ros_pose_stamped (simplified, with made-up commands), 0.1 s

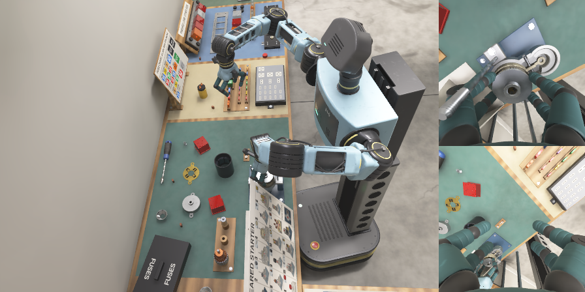R 393 -329 1082, 0 0 -100, -86 -50 0, 59, tips 19 -38 120, 19 38 121, -19 38 120, -19 -38 120. L 348 10 895, -1 0 -100, -74 -67 1, 48, tips 19 33 130, 19 -32 131, -19 -32 131, -19 34 131. Base. Camera 473 735 2124, 2 -60 -80, -97 18 -16
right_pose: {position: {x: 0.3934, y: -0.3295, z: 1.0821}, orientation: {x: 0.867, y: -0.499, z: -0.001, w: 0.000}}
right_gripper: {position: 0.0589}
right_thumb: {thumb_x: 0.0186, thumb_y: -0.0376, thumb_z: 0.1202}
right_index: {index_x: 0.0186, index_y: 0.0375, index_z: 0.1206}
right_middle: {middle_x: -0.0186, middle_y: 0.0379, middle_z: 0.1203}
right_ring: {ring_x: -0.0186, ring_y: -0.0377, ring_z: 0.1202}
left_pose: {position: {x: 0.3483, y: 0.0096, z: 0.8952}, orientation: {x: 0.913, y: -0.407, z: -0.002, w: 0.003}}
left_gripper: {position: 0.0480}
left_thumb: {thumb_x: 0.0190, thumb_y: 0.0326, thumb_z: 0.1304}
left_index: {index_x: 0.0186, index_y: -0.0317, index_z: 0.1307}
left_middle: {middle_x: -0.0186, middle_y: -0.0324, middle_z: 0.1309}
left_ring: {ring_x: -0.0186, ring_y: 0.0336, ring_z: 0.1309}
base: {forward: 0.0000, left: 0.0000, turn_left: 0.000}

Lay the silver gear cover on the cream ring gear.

right_pose: {position: {x: 0.3935, y: -0.3294, z: 1.0821}, orientation: {x: 0.867, y: -0.499, z: -0.001, w: 0.000}}
right_gripper: {position: 0.0588}
right_thumb: {thumb_x: 0.0186, thumb_y: -0.0380, thumb_z: 0.1207}
right_index: {index_x: 0.0186, index_y: 0.0378, index_z: 0.1207}
right_middle: {middle_x: -0.0186, middle_y: 0.0381, middle_z: 0.1203}
right_ring: {ring_x: -0.0186, ring_y: -0.0372, ring_z: 0.1207}
left_pose: {position: {x: 0.3483, y: 0.0097, z: 0.8898}, orientation: {x: 0.912, y: -0.411, z: -0.002, w: 0.003}}
left_gripper: {position: 0.0331}
left_thumb: {thumb_x: 0.0185, thumb_y: 0.0182, thumb_z: 0.1276}
left_index: {index_x: 0.0186, index_y: -0.0109, index_z: 0.1259}
left_middle: {middle_x: -0.0186, middle_y: -0.0098, middle_z: 0.1250}
left_ring: {ring_x: -0.0186, ring_y: 0.0108, ring_z: 0.1252}
base: {forward: -0.0002, left: 0.0000, turn_left: 0.000}
